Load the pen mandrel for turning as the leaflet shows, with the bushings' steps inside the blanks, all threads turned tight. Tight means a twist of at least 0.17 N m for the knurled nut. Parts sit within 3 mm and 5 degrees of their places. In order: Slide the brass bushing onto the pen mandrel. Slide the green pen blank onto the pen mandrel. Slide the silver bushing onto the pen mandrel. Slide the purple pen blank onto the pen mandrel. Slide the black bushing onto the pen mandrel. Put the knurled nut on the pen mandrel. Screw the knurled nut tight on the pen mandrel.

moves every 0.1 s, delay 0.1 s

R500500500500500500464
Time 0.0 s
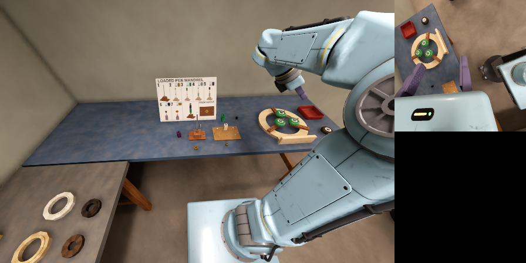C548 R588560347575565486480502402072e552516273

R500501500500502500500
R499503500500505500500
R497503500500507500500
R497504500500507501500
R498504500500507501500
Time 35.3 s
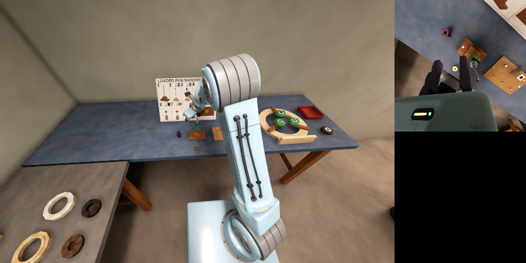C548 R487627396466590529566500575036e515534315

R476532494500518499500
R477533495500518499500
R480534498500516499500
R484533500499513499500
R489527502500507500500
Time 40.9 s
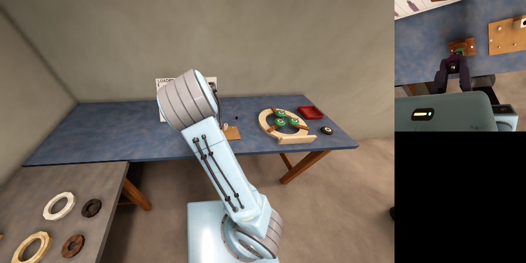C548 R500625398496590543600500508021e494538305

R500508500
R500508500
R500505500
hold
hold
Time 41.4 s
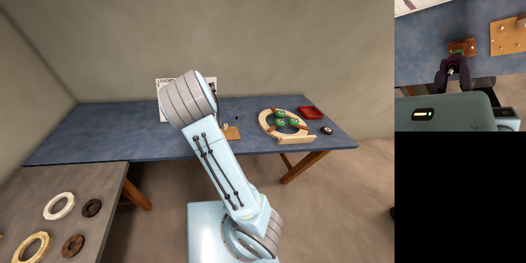C548 R500629398496590543600500508021e494539307

R501501500500500500515
R502501500
R502500501
hold
hold
hold
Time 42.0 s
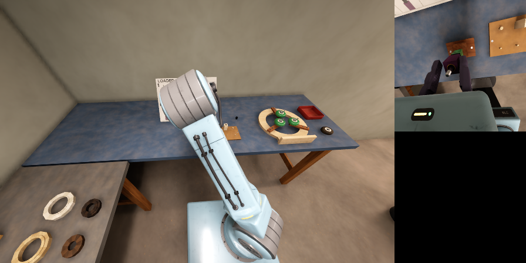C548 R500629398496590543600500508036e494539308

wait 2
R500486498
R501472497
R506466498
R512469502
R525487510500501500500
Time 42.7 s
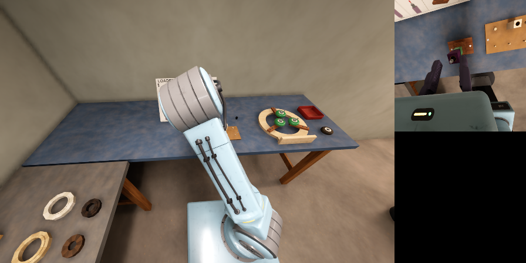C548 R502617397496590544600500508036e496535303

R537506518
R543518523500501500500
R544519522500502500500
R543520521
R542520521500501500500
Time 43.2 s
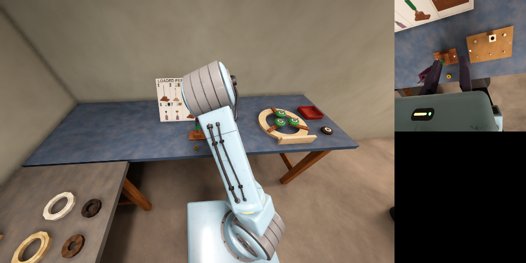C548 R523622407497590543600500506036e504537314

R542519521
R542519521501501500500
R543520522501502500500
R543520522
R543520522500501501500
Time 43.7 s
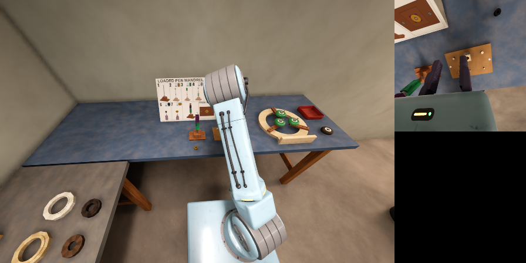C548 R547633420499590544600500503036e516545331

R542519521500501501500
R542521522501501500500
R540523522501501500500
R535527521500501500500
R529530519500501500500
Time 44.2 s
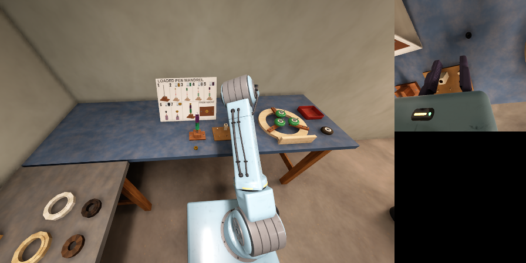C548 R569645432499590544600500501036e531558346

R518528515
R507521509
R501510504
hold
hold
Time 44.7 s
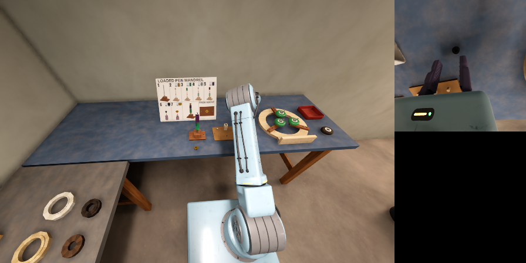C548 R576656437499590544600500501036e539570354

hold
hold
hold
R499508503
R499517506
R500521507
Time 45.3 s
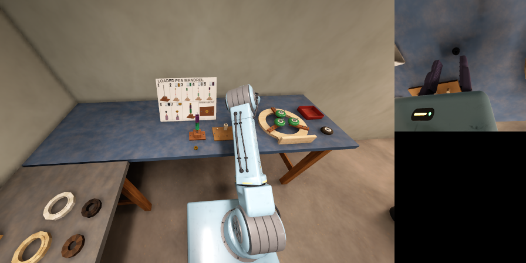C548 R576658438499590544600500501036e539571355

R500519506
R499515505
R498510504
R498505503
R499503502
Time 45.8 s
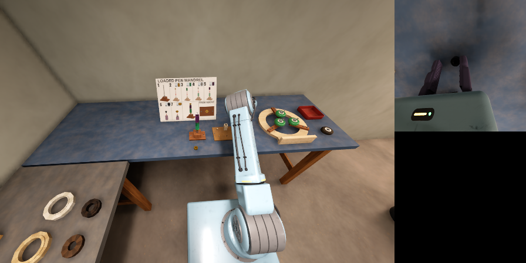C548 R575666441499590544600500501036e540578358

R500502501
hold
hold
R500500500500500500464
hold
hold
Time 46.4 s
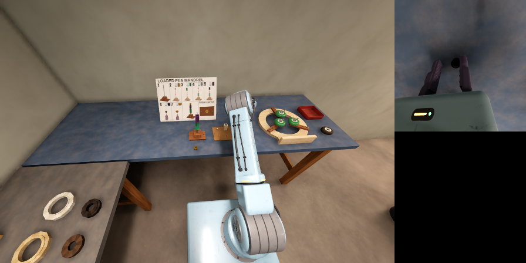C548 R575667442499590544600500501034e540579359

hold
hold
hold
hold
hold
R499487499
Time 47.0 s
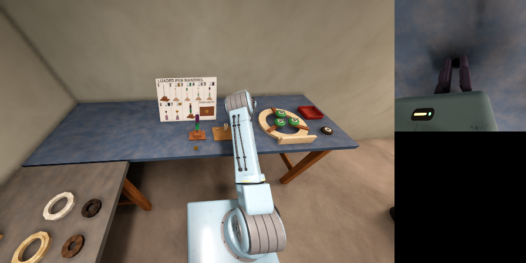C548 R575667442499590544600500501015e539579359

R496474498
R487467493500497500500
R477469487500492500500
R468471481500489500500
R461474477500487500500
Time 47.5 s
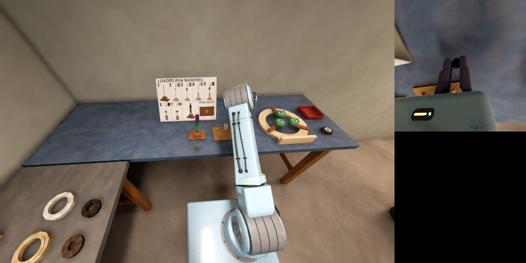C548 R569654438497590544600500506015e536569353

R457475476500486500500
R458475476499486500500
R458475475499486500500
R458475475500486500500
R457474475500486500500
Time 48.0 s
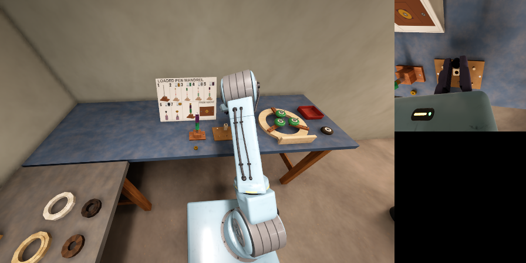C548 R547640425486590542595500531015e528550340

R458475475499487500500
R457475475499486501500
R458475475499486501500
R458475475500486500500
R457475475500486500500
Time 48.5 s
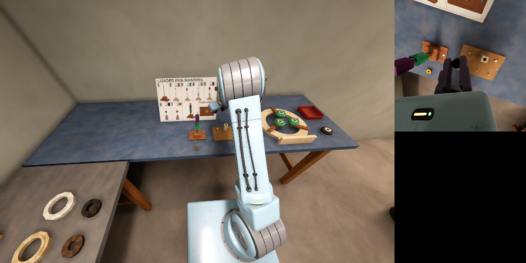C548 R524626411476590537584500555015e523537324

R459475476499487500500
R462476477499487500500
R470481481500490500500
R479487488500493500500
R490495495
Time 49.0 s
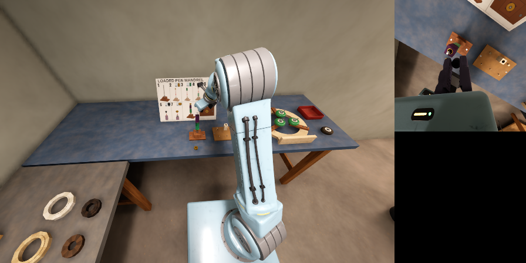C547 R503613398468590530568500573015e520529311

hold
hold
R500499500
R499500500
R496503503
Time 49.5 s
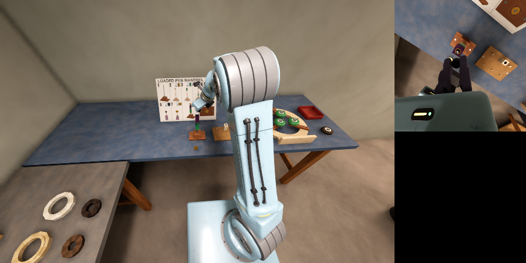C548 R501611397467590529566500575015e519529309

R492506507
R493507506
R497508502
R499508500
R500507500
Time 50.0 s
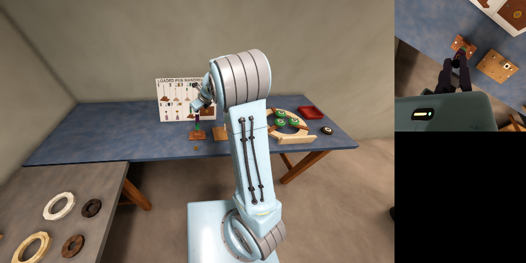C548 R498614399467590529566500575015e518531312

R500504500
hold
hold
R500504500
R500508500
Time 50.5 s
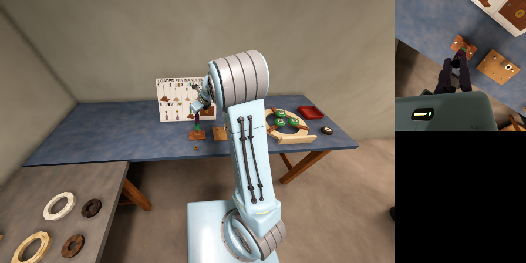C548 R498616399467590529566500575015e517531313

R500510500
R500510500
R500510500
R500509500
R500505500
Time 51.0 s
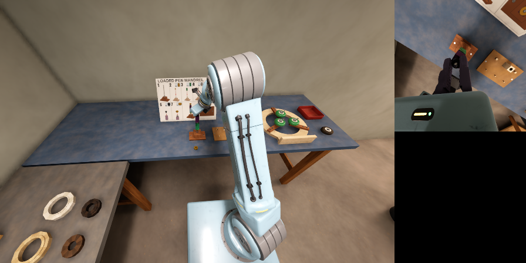C548 R498622399467590529566500575015e517533315

hold
hold
R501501501500499500521
R501500502
R501500502
hold
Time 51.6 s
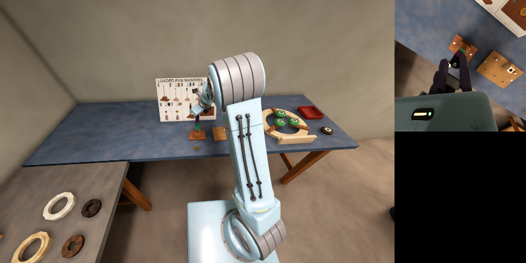C548 R498622399467590529565500576029e517533315

hold
hold
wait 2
R501486497
R501475493500497500500
R499483485498480498500
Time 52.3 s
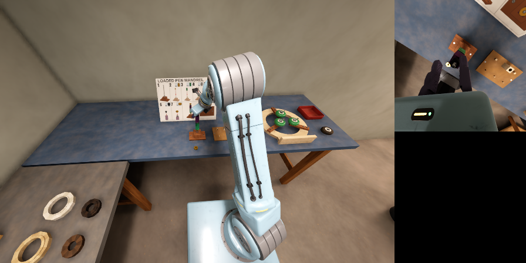C548 R498620399467590529565500576036e518532314

R495501479497461495500
R493514475497451493500
R493521471498448493500
R493524470499448493500
R494526471501447493500
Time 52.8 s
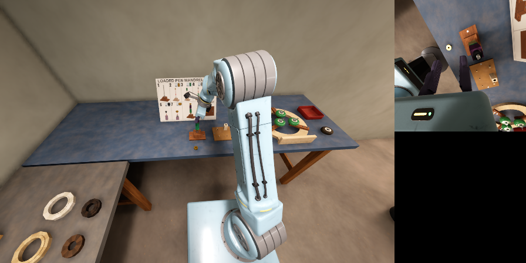C548 R496619389465594505512499599036e522532316

R494526473503446493500
R496527476504447493500
R497528480505448494500
R497529483506448496500
R498530487507448498500
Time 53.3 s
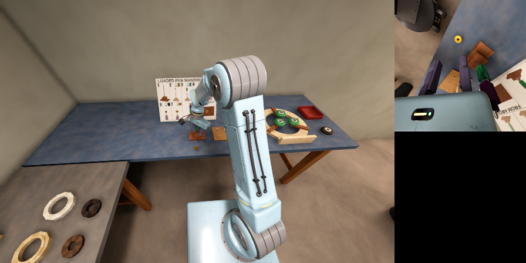C548 R494636373489598484416500555036e519536320

R499530491508449499500
R499532494508448501500
R499532496507451502500
R499528498506459503500
R499519500504472503500
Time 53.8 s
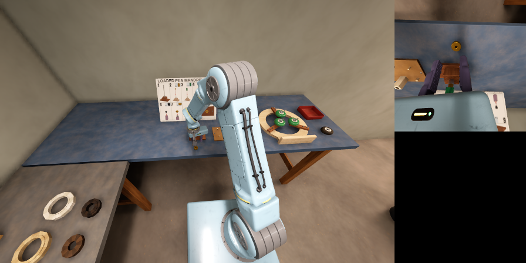C548 R492653369502600496408500460036e518540325

R500509500502486501500
R500503500501496500500
hold
hold
R500511500
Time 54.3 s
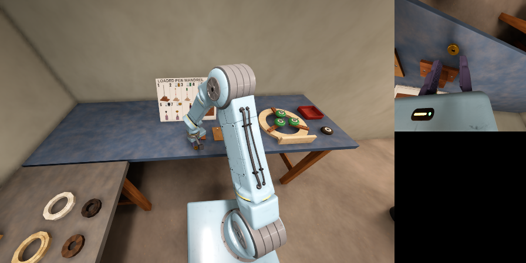C548 R492658369500600500422500437036e519542328

R500522500
R501524500
R501518500
R501512500
R501508501
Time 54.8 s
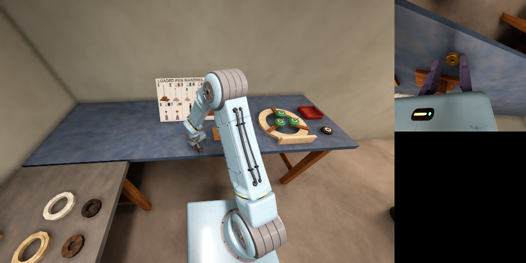C548 R492667369500600500422500437036e516547333

hold
hold
R500500500500500500464
hold
hold
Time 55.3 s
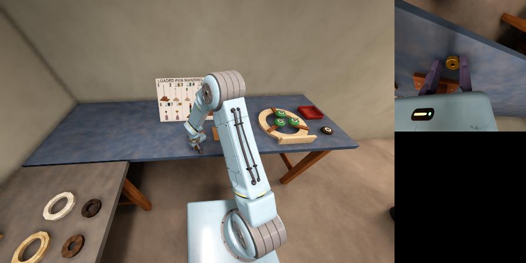C548 R493669369500600500422500438034e516548334

hold
hold
hold
hold
hold
R500485500
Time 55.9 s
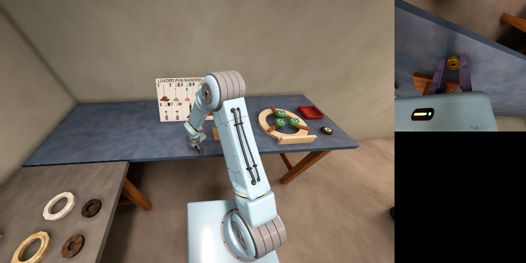C548 R493670369500600500422500438023e516548334

R500470500
R500459500
R500457501500499500500
R501455502500493500500
R501458504500484501500
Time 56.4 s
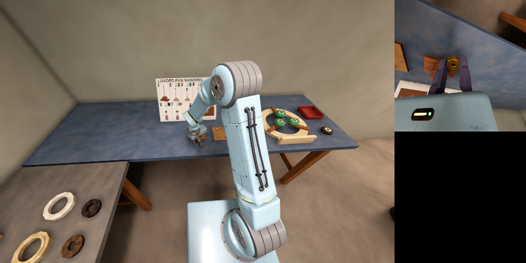C548 R493651369500600500423500436023e520539326

R502463506499471501500
R503467508499460500500
R503467509500456500500
R503465510500456501500
R504467512499456501500
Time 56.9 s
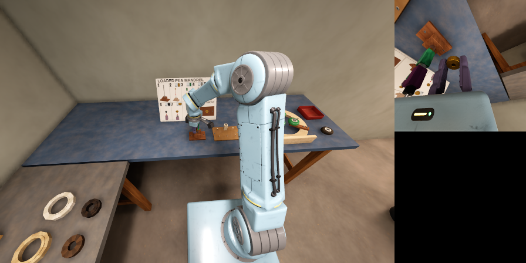C548 R494630373500600500478500402023e531532319

R505471514499455501500
R505476514500455501500
R505482514500454501500
R506489517499453501500e517508513
R507494523499452501500e526518525
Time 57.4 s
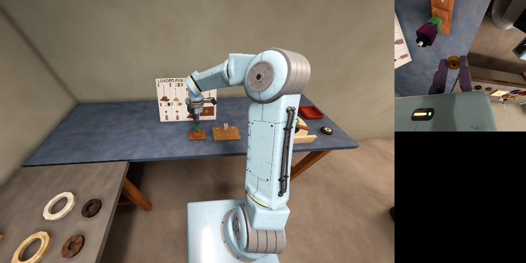C547 R497617380500600500561500421023e539531319

R508495529500453501500e533526533
R507496528500461501500e525524529
R505497522500472500500e510517519
R501498513500484500500
hold
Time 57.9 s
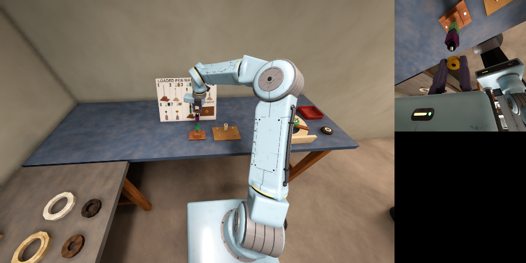C548 R500614393500600500598500479023e551542332

hold
hold
hold
R500505503
R499509506
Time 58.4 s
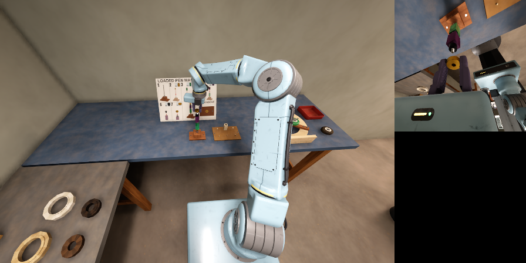C548 R500614394500600500598500480023e551543333

R499509505
R499507501
R500507500
R499509500
R499508499
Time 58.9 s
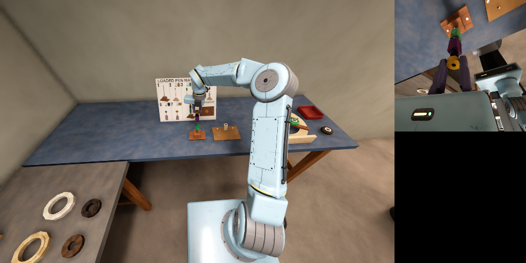C548 R500618396500600500598500480023e550545335

hold
hold
R498502497500522500500
R498501496500544499500
R497500496500551499500
R496500496500551499500
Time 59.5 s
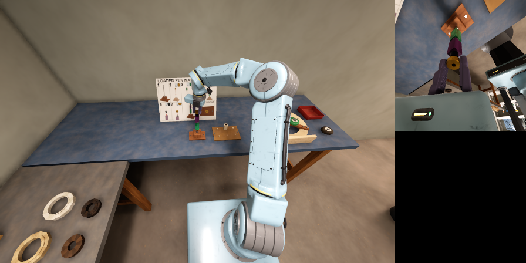C547 R500618395500600500586500450023e549543334

R495500497500551499500
R495500498500552499500
R495500499500552499500
R494500500500552499500e487498498
R494500501500553499500
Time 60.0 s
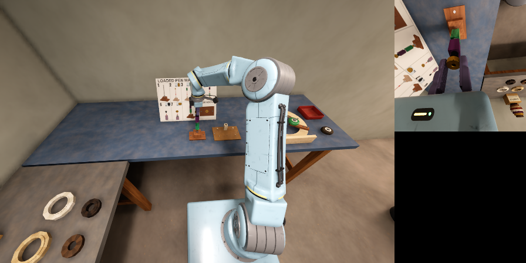C548 R498618394499600500506500400023e541540330

R495501503500552499500
R495501504500553499500
R496501505500554499500
R497501505500555499500
R498501506500554499500
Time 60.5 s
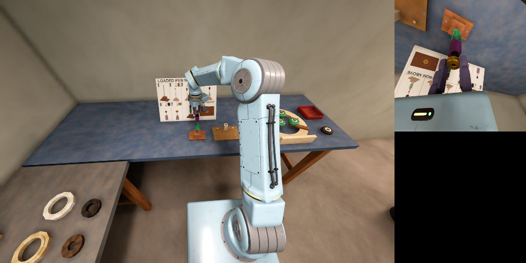C548 R495618395499600500418500443023e534539329

R499501506500555499500
R501501506500555499500
R502501506500555498500
R503501506500555498500e489502500
R504501505500556499500
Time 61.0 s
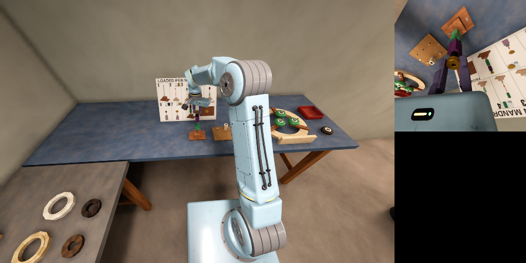C548 R495618397499600500409499542023e526539327

R505500504500555499500
R506500503500555499500
R506500502500555499500
R506501501500555499500
R506501500499556499500
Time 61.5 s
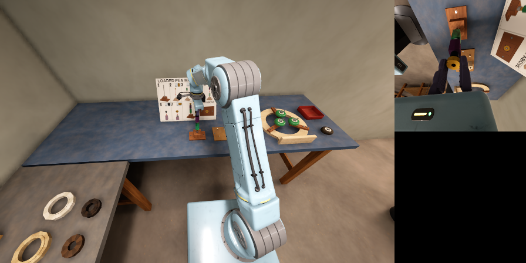C548 R497619399499600501492499600023e520539326

R506501498499554499500
R505500497500555499500
R504500496500555499500e489499494
R504500496500556499500e489500494
R503500495500556499500e486500493
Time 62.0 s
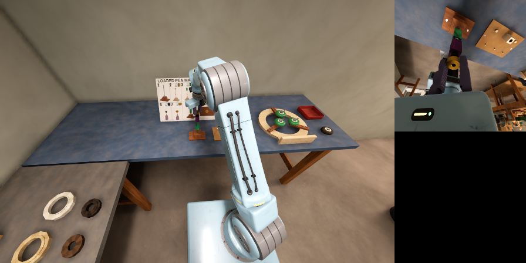C548 R500619398499600500582501557023e513539323

R502500495500552498511e485501493
R502500497500532498500e489501495
R503501498
R502501499500501500500
R501500500
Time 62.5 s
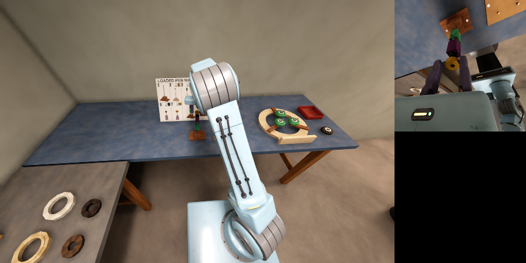C548 R501619396500600500599500489034e508539320

hold
hold
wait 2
R500500502500482500500e494503501
R500500505500464500500
R498500506500452501500
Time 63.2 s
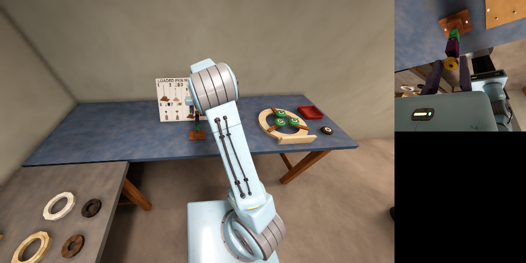C548 R501619397500600500600500508034e507540320

R498500507499446501500
R496500506500444501500
R494501505500444501500
R494499504500444501500
R493500503499443501500
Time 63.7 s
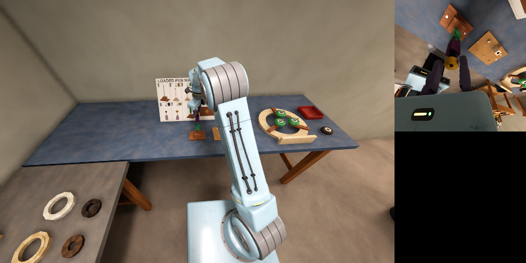C548 R499619400500600500545500589034e513540324

R492500501499443500500
R493500499500443501500
R493500497500443501500
R494500496500443501500
R494500495500443501500
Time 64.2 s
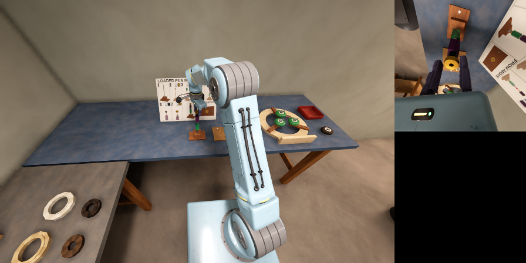C548 R495619399500600500441500581034e520540327

R496500494500443501500
R497500493500443500500
R498500493500444500500
R500500493499445501500
R503500493499445501500
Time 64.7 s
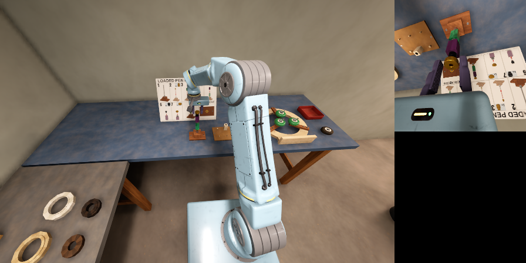C548 R494619396500600500401500486034e526539327

R504500493500446501500
R504499494500446501500
R505500496500447501500e518500502
R506500497500448501500e518501503
R507500498500448501500e517502503
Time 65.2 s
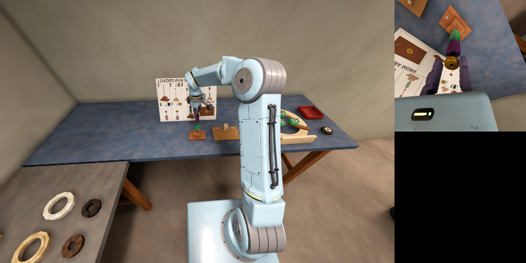C548 R496619393500600500461500408034e535538328

R507500499500448501500
R507500501500448501500
R506500502500449501500
R505500503500448500500
R505500505500449500500
